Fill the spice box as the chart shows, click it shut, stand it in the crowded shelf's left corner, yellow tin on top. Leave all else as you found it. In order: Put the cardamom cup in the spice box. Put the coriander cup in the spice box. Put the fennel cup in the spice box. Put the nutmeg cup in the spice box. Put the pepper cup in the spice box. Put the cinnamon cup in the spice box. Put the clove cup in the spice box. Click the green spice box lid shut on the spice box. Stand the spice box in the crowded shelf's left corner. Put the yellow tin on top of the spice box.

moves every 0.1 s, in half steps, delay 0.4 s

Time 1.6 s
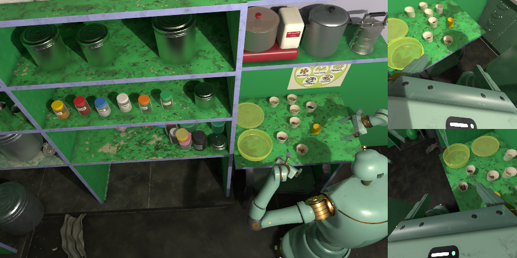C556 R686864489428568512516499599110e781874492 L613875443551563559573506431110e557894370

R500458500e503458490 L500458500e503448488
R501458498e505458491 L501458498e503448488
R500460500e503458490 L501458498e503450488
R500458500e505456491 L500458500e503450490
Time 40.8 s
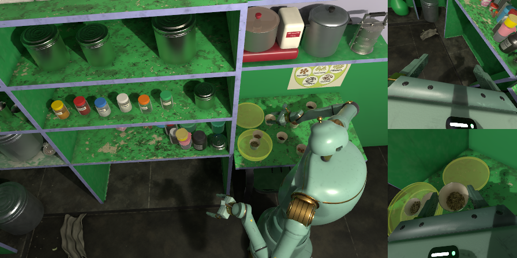C556 R604920551426556538546500589069e706853516 L503912401429557540549500587110e572885313

R482502439499478502500
R490502465500488500500
hold
hold
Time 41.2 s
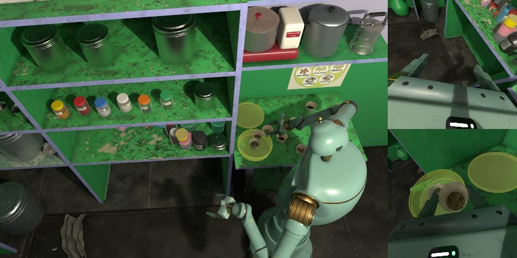C556 R597921529419556518522499598069e704853518 L503912401429557540549500587110e572885313

R502498501500498500500
hold
R500500500
hold
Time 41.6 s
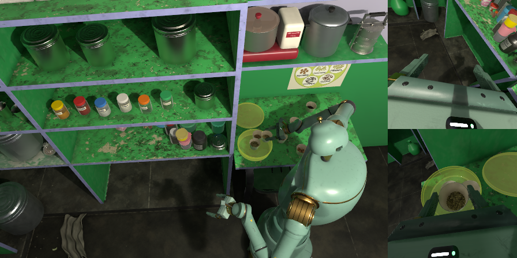C556 R595922521418556510512500599069e702853519 L503912401429557540549500587110e572885313

hold
hold
R502526501
R504554502
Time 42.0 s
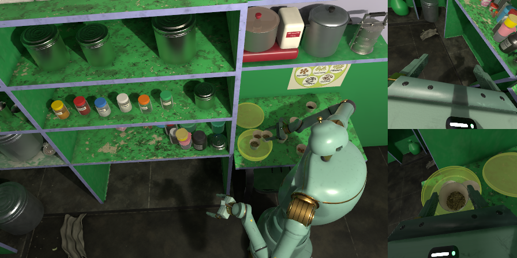C556 R595921521418556509511500599069e702852519 L503912401429557541549500587110e572885313

R504570500
R506574501500502500500
R504562500
R503542499
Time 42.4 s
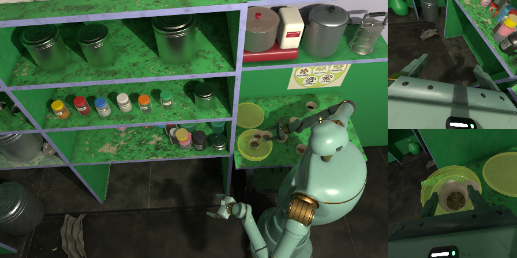C556 R595924521418556509511500599069e702854518 L503912401429557541549500587110e572885313

R503522499
hold
hold
hold
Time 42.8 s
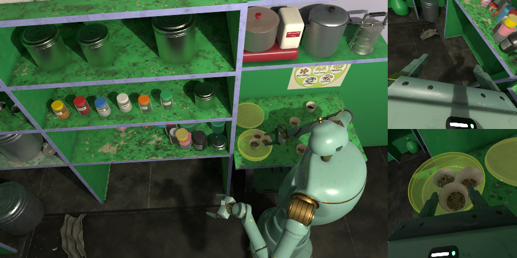C556 R596937521417556510511500599069e701866511 L503912401429557540549500587110e572885313

hold
R500502500501500498510
R500502500501500498506
hold
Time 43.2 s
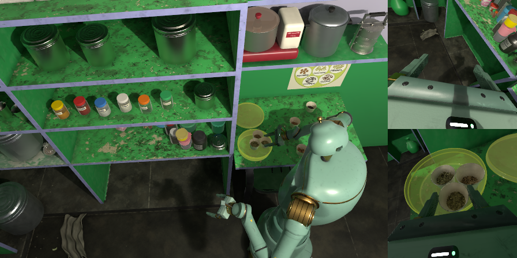C556 R596941520417555510512500599069e700868510 L503912401429557541549500587110e572885313

hold
hold
hold
R501492498
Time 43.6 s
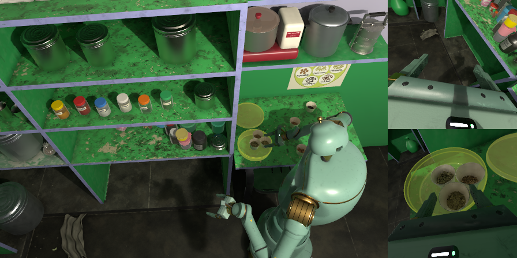C556 R596941520418556510512500599076e700868510 L503912401429557541549500587110e572885313

R501470498
R498444499
R481422498500508500500e503460528
R461416498498516499500e491476524
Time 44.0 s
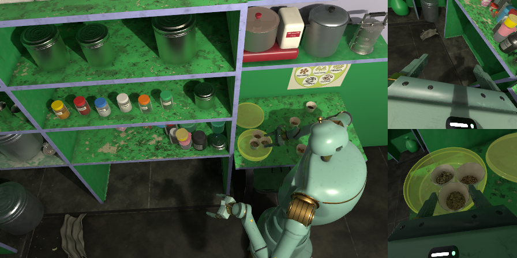C556 R596941521418556510512500599075e700868510 L503912401429557541549500587110e572885313

R440426497498526499500e471512515
R425442496498532499500
R418452495500536500500
R424456493499534497500
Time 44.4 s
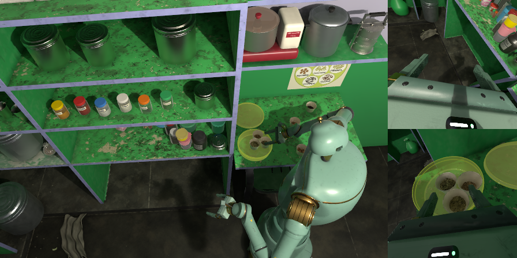C556 R594931521418556512514500599075e701861515 L503912401429557541549500587110e572885313

R441466495499528497500
R458474496501520498500
R478488499
hold
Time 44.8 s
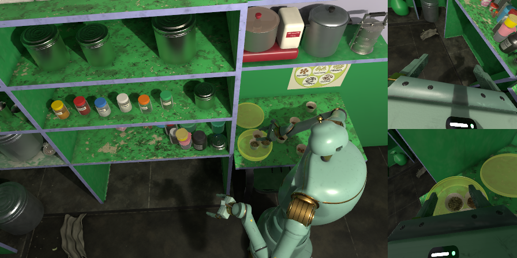C556 R579917520423556529536500593075e692870515 L503912401429557540549500587110e572885313

hold
hold
B499503495
B496511481
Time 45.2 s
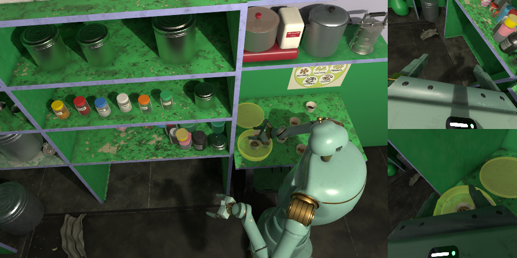C556 R569912519429558540549500587075e680882510 L503912401429557540549500587110e572885313

R501498498 B492521465
B489528454
B489530450
B490526456
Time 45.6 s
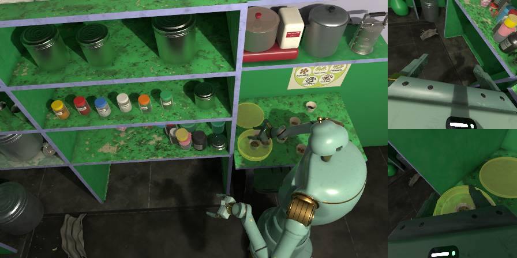C556 R570912519429557541549500587075e680882509 L503912402429557541550500587110e571885313

B493517470
hold
hold
hold
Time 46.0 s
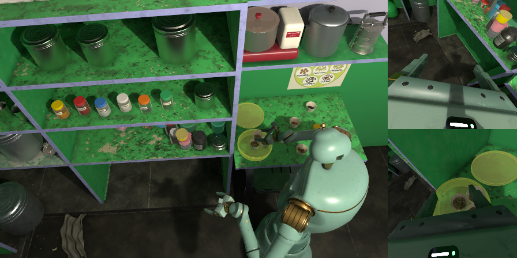C556 R582911514434557549559500580075e691882492 L501912406434557549560500580110e558885310

hold
hold
hold
hold
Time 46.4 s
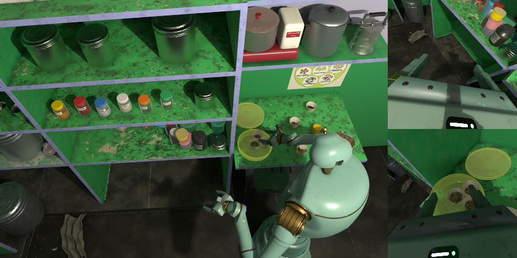C556 R588912513437557552564500577075e695882484 L501912409437557553564500577110e553885310

hold
hold
R515502498500508500519
R532506496500518500500
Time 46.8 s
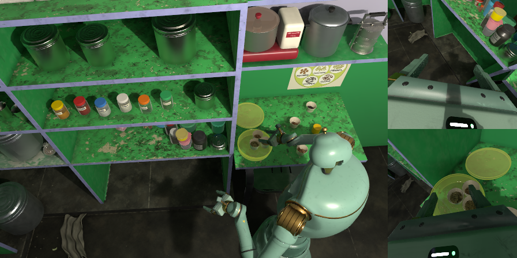C556 R587912512437557552564500577075e695882484 L501912409437557553564500577110e553885309

R547512494500526500500
R557514494500532500500
R564516494502536501500
R564516492502536501500
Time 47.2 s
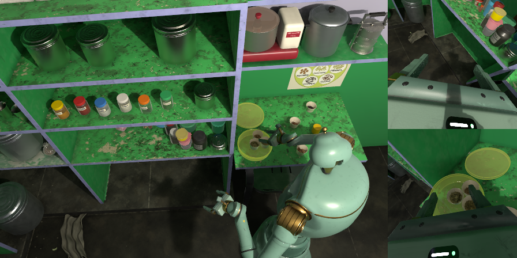C556 R589912513438557554565500576077e695882483 L501912409437557553564500577110e553885310

R567516490501538498500
R567516490501538498500
R567516490500538500500
R567516490502536501500
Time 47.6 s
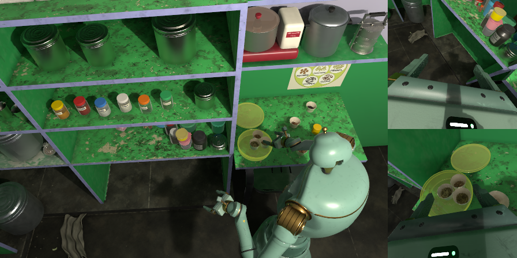C556 R600915511451557566580500560094e699886473 L501912409437557553564500577110e553885310

R568516491502536501500
R567516488501536498500
R565516488501538498500
R565516488500538500500
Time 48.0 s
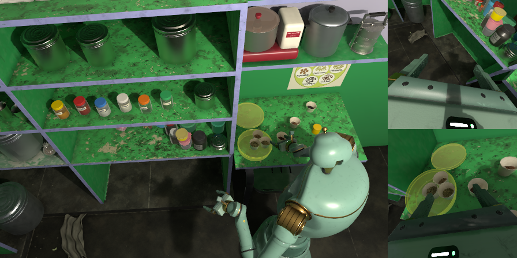C556 R613918509469557576593500537094e702890459 L501912409437557553564500577110e553885310

R568516487500536500500
R568516487500536500500
R566516486501536498500
R566516484501538498500
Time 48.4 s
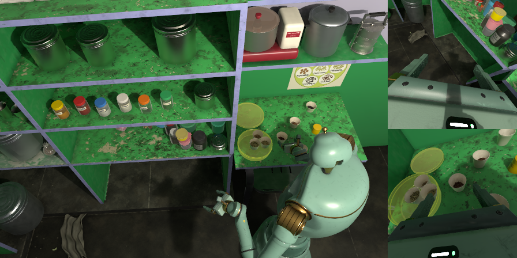C556 R627921507490556582599500512094e703892446 L501912409437557553564500577110e553885310

R564514484502536501500
R562514485502534501500
R549510488501526498500
R533508492499518498500
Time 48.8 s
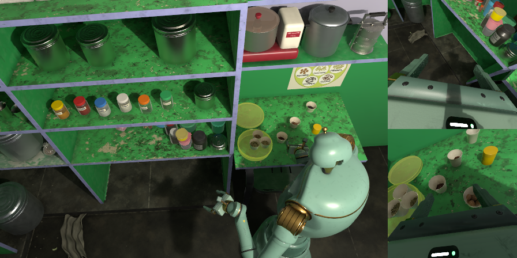C556 R642924505512556582599500486094e702892433 L501912409437557553564500577110e553885310

R516504496500510500500
hold
hold
hold
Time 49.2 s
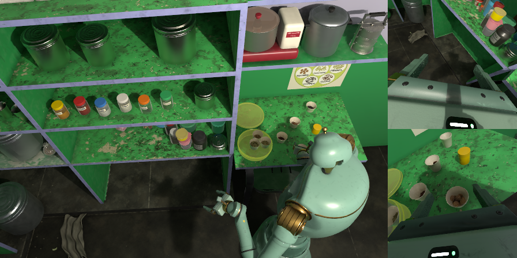C556 R653927502529556578594500465094e700892424 L501912409437557553564500577110e553885310

R500514508
R498530516
R497544518
R498548514
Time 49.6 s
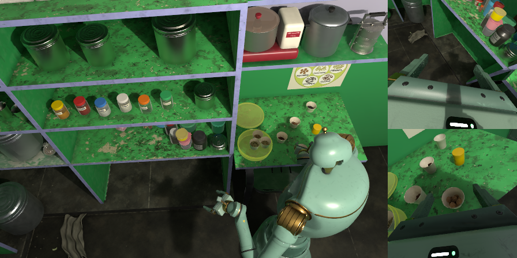C556 R656928501534556576591500459094e699892423 L501912409437557553564500577110e553885310

R500542508
R501534502
R502520501
hold
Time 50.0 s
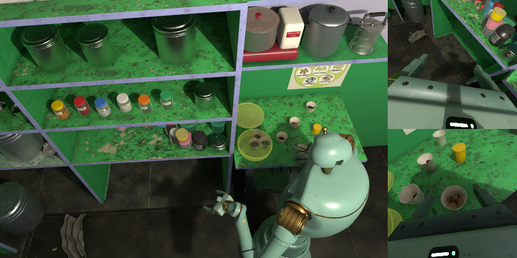C556 R655935504534556576591500459094e698893425 L501912409437557553564500577110e553885310

hold
hold
R500500500500500500471
hold
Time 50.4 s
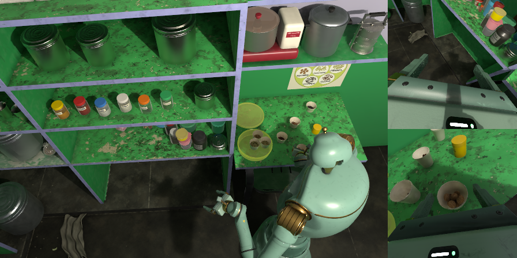C556 R656941505534556576591500459094e698894427 L501912409437557553564500577110e553885310

hold
hold
hold
R500500500500500500494
hold
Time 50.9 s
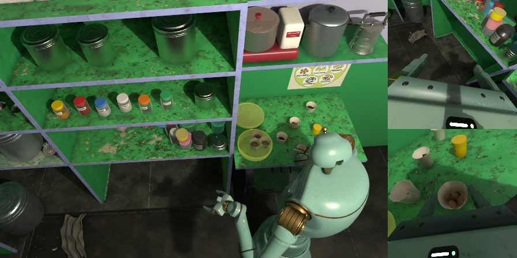C556 R655941505534556576591500459070e698894427 L501912409437557553564500577110e553885310

hold
R500470500
R498438499
R494410500500498500500
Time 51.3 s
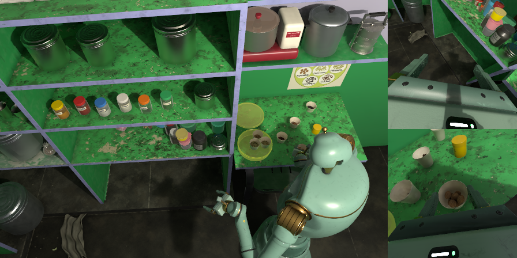C556 R655941505534555576591500459069e698894427 L501912409437557553564500577110e553885310

R487402501500492500500
R466420506500480500500
R446450511502468499500
R433476512502462501500e521498553
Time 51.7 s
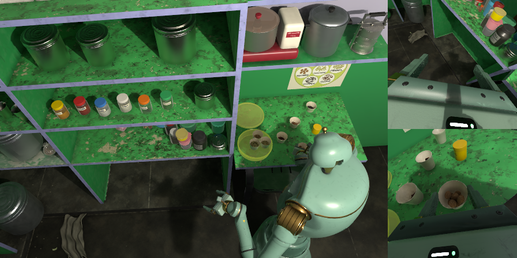C556 R655935505534556576591500459069e698893426 L501912409437557552564500577110e553885310

R431494511500460500500
R432500509500460500500
R430502507500460500500
R432502507499460502500
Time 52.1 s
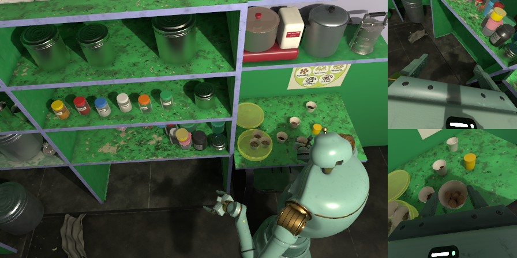C556 R648919506523556580596500472069e699893428 L501912409437557553564500577110e553885310

R430504507499460502500
R430504507499460502500
R430502507500460500500
R431502505500460500500
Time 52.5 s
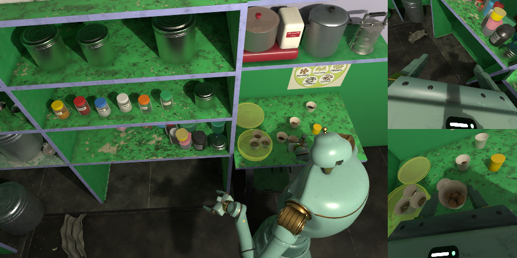C556 R634918508500556583600499500069e703892440 L501912409437557553564500577110e553885310

R431502503499460502500
R431502503499460502500
R431502503500460500500
R431504503500460500500
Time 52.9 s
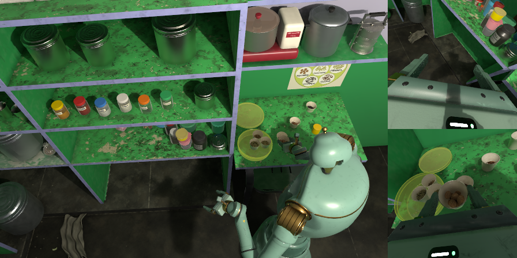C556 R619919509477556580596500528069e704891453 L501912409437557552564500577110e553885310

R432502501498458501500
R434502499498458501500
R434502499500460500500
R434502499500460500500
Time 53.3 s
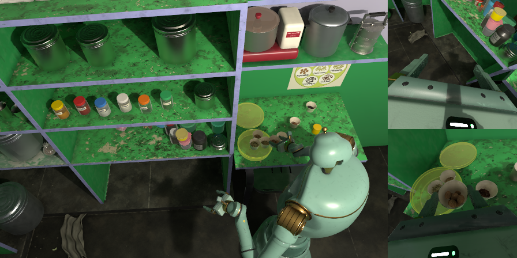C556 R605919509455556570584499554069e702887467 L501912409437557552564500577110e553885310

R434502499498460501500
R436500500498460501500
R440500499499462502500
R452500500500468500500
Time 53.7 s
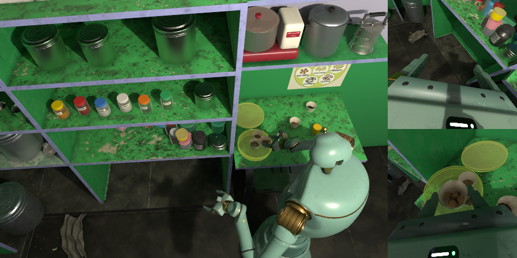C556 R591920510437556554565499576069e697883481 L501912409437557552564500577110e553885310

R467500500500478500500
R484498500
hold
hold
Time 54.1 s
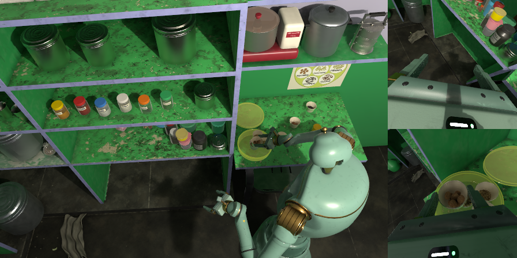C556 R577921509424556534541500591069e690877493 L501912409437557552564500577110e553885310

R477504510
R451512520
R438530525
R444550523
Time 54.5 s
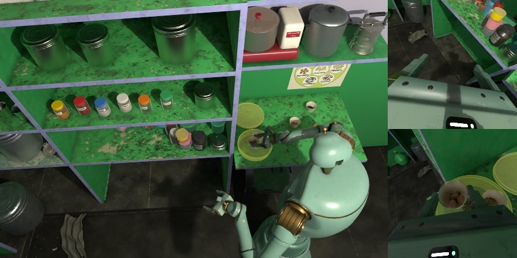C556 R573921509422556527532500595069e687875496 L501912409437557552564500577110e553885310

R468564512
R491570504e476532471
R502562501e487528472
R504544501e490518481
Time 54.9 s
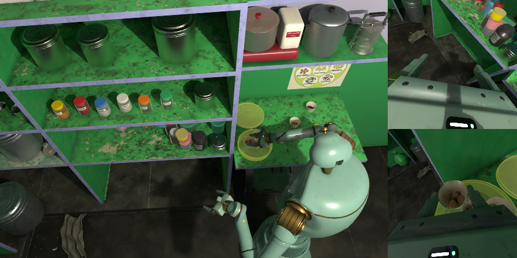C556 R565925513422556527532500595069e678877497 L501912409437557552564500577110e553885310

R502522501e496508491
hold
hold
R502500499500500500510
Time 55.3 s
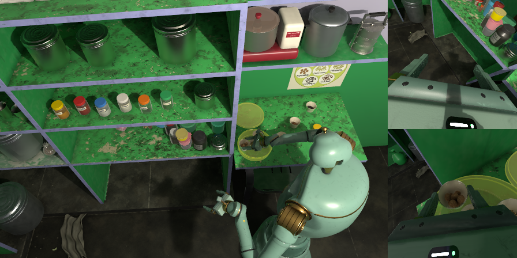C556 R560938514421556526532500595069e671883492 L501912409437557552564500577110e553885310

R500500500500500500507
R500500500
hold
hold
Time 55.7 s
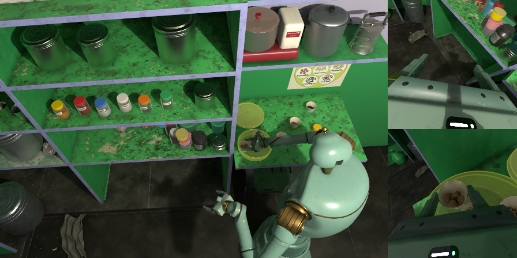C556 R560941514421556527532500595069e671885491 L501912409437557553564500577110e553885310

hold
R500494500
R500470500
R505444503
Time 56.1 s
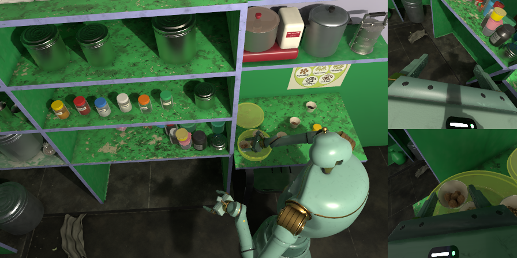C556 R560941514421556527532500595076e671885491 L501912409437557552564500577110e553885310

R527430515498508499500
R554434532498516499500
R576460549500524500500
R590486559500528500500e566490486
